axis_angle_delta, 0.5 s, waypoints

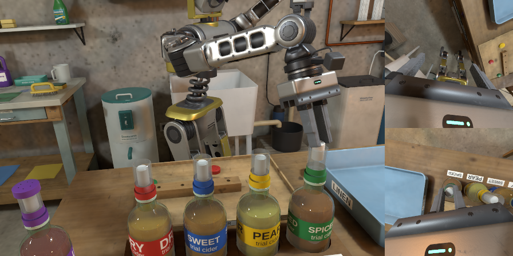R 613 -500 281, 35 -17 -92, -45 -89 0, 21. L 383 128 427, 0 0 -100, 0 -100 0, 110. Base. Camera 717 -1050 529, -55 74 -38, 82 57 -5

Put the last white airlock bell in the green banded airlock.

right position: 0.0 0.0 -0.1; rotation: 0.04 -0.01 1.00 0.5; gripper: 3.6
left position: 0.0 0.0 0.0
base: 0.0 0.0 0.0
